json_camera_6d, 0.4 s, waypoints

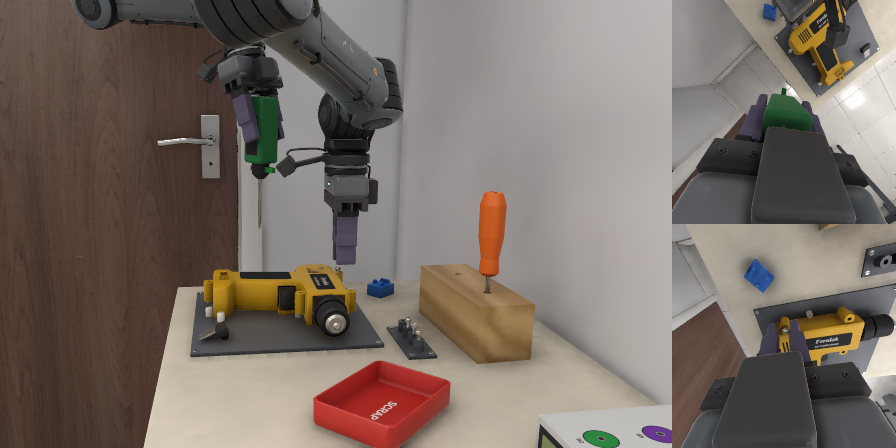R 12 46 955, -2 98 19, 18 19 -96, 18. L -119 -148 1037, 22 97 -3, -64 12 -76, 46. Base. Camera 297, 2 -98 -19
{"right": {"position": [0.012, 0.046, 0.955], "rotation": [0.983, -0.018, 0.184, 0.184, 0.194, -0.964], "gripper": 0.018}, "left": {"position": [-0.119, -0.148, 1.037], "rotation": [0.739, -0.189, -0.646, -0.635, 0.124, -0.763], "gripper": 0.046}, "base": [0.000, 0.000, 0.000]}

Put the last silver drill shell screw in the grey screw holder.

{"right": {"position": [0.012, 0.060, 0.958], "rotation": [0.984, -0.016, 0.176, 0.176, 0.194, -0.965], "gripper": 0.000}, "left": {"position": [-0.119, -0.149, 1.037], "rotation": [0.737, -0.191, -0.648, -0.636, 0.124, -0.761], "gripper": 0.037}, "base": [0.000, 0.000, 0.000]}
